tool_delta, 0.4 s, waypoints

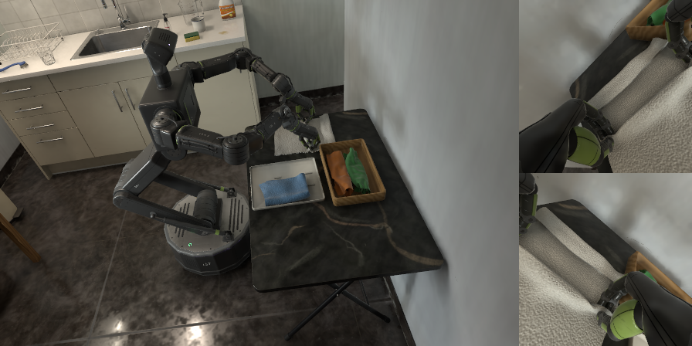R 74 1012 1275, 0 100 0, 100 0 6, 3, tips 16 40 122, 23 59 125, 6 58 124, -10 43 56, -22 42 51. L 76 1012 1484, 0 100 0, -99 0 15, 1, tips 16 -41 122, 23 -57 124, 6 -57 123, -10 -43 56, -22 -42 51. Base. Camera 1029, -10 66 74, 99 15 0

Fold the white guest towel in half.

R500500494500500500497t501509497i500493498m500495498r500500500l500500500 L500500495500500500499t500491497i500506498m500505498r500500500l500500500 B500500500
